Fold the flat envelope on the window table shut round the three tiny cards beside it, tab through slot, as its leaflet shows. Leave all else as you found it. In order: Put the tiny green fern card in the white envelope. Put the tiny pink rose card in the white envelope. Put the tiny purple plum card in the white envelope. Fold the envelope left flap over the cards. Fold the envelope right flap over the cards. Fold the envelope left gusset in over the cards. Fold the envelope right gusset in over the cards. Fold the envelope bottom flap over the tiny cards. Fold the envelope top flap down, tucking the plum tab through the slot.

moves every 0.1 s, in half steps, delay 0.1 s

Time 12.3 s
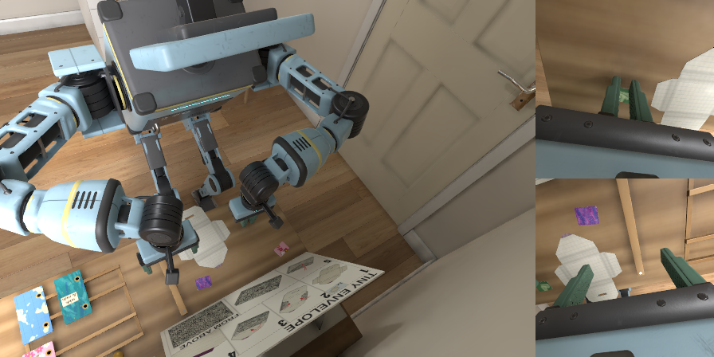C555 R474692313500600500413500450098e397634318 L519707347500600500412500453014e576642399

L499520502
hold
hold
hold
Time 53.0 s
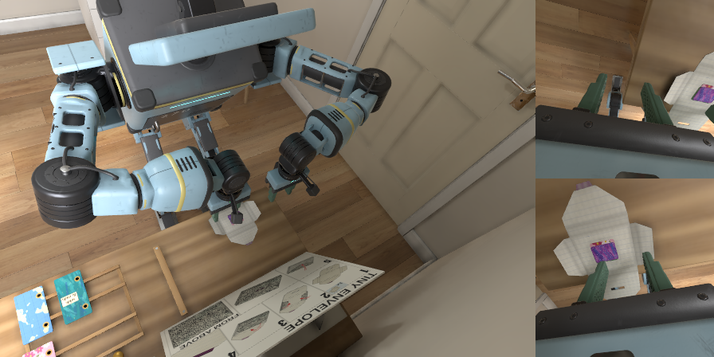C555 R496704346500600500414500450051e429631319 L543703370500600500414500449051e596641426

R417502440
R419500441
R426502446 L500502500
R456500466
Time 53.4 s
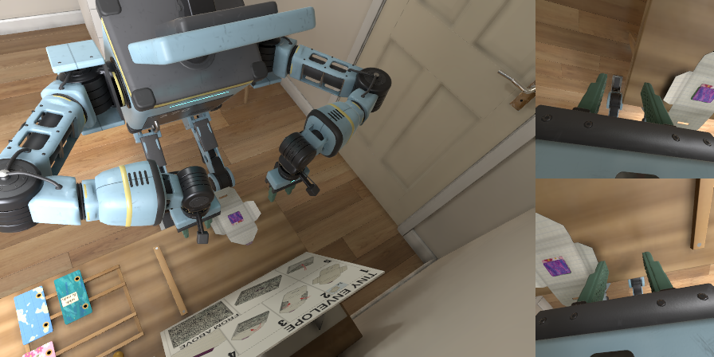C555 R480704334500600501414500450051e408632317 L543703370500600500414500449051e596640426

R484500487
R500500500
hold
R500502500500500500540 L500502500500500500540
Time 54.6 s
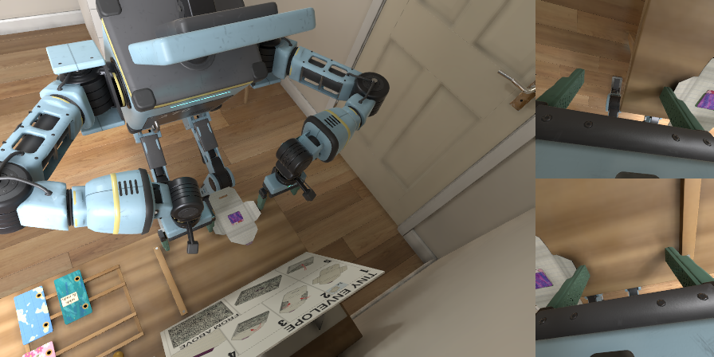C555 R480709334500600500413500450110e408635317 L541709369500600500413500450110e595643424

R508492506 L490492493
R510486507 L490486493
R513486509 L486484493
R516488508 L484488492
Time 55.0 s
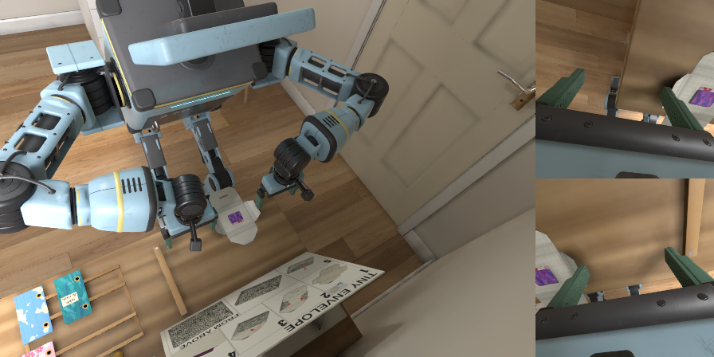C555 R482707335500600500413500450109e410633317 L540706368500600500413500450110e594642422

R518490509 L482496491
R517492511 L483500489
R517494511 L490502493
R518496509 L495502497
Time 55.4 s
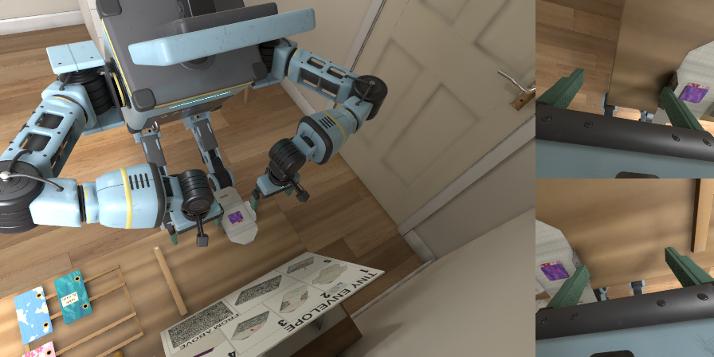C555 R486705337500600500413500450110e414632317 L536706366500600500413500450110e592642419

R516502508
R514506507
R512510508 L500498500
R510512507 L498496499
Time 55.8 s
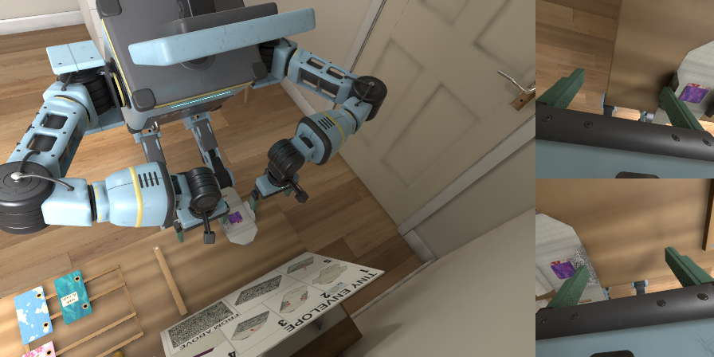C555 R489706339500600500413500450110e417633317 L536706366500600500413500450110e592642419

R507514504 L495494497
R503512502 L490494493
R502508501 L486496493
L486502493
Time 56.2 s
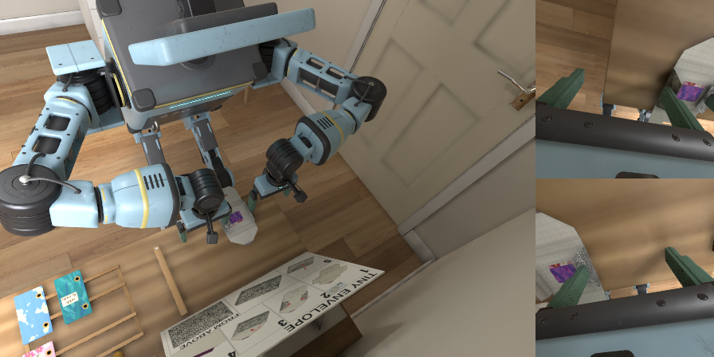C555 R490708340500600500413500450110e419634317 L534705365500600500413500450110e591642417

L487508491e492498487
L490512493e494496491
L493512496e494504491
L495512497
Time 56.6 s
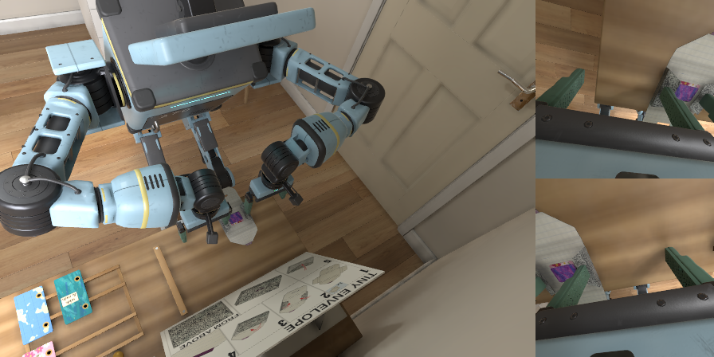C555 R490708340500600500413500450110e419634317 L532707364500600500413500450110e589642414

L498508499
R500498500 L500500500
R498488499e496486502 L503488502
R493474496 L503476502
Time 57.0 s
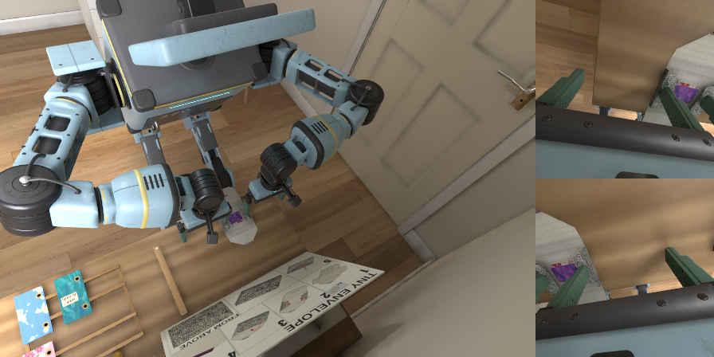C555 R490707340500600500413500450110e419633317 L532706364500600500413500450110e589642415

R481468490 L493468496503500502500
R467470481 L478470486507500504500
R447480467 L462482475516500508500
R429492458 L453494466523500513500
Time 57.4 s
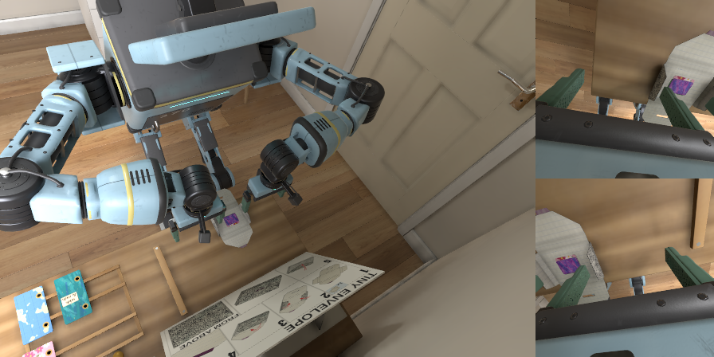C555 R483701335500600500413500450110e409631317 L528701361496600506413500450110e586640410

R420498454e410506510 L449500464526500515500
R425498457e416502514 L449500464528500516500
R454498475 L448500463528500516500
R485500490 L451498465524500514500
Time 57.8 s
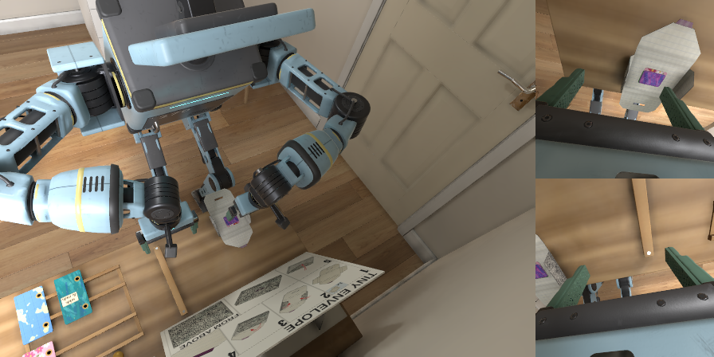C555 R468701327500600500413500450110e393632320 L516700353485595526414500450110e574644398

L470500480513500509500
hold
L500500500
L500500500500500500500
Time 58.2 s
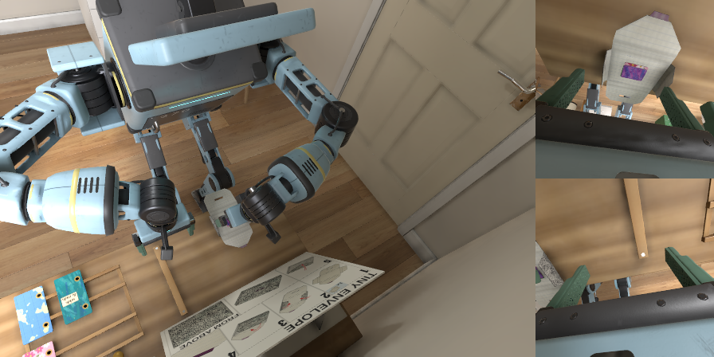C555 R468701327500600500413500450110e393632320 L512700350481593532413500450110e569646394

R500500500
R500500500500500500460 L498502499
R500500500500500500460 L488504492500502500500
R500500500500500500460 L476508486
